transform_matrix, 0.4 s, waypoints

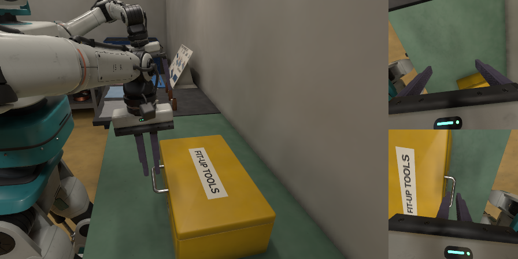R 392 -213 153, 6 0 -100, -100 -3 -6, 17. L 409 166 242, 18 0 -98, 98 -10 18, 128. Base. Camera 398 -687 511, 19 87 -46, 98 -20 3
right matrix: 0.025 -0.998 0.064 0.392 -1.000 -0.025 0.002 -0.213 -0.001 -0.064 -0.998 0.153; gripper: 0.017
left matrix: 0.102 0.979 0.178 0.409 0.995 -0.103 0.000 0.166 0.018 0.177 -0.984 0.242; gripper: 0.128
base: 0.000 0.000 0.000

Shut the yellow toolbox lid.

right matrix: 0.026 -0.998 0.061 0.380 -1.000 -0.026 0.001 -0.221 0.001 -0.061 -0.998 0.193; gripper: 0.056
left matrix: 0.095 0.979 0.180 0.409 0.995 -0.097 0.005 0.166 0.023 0.179 -0.984 0.243
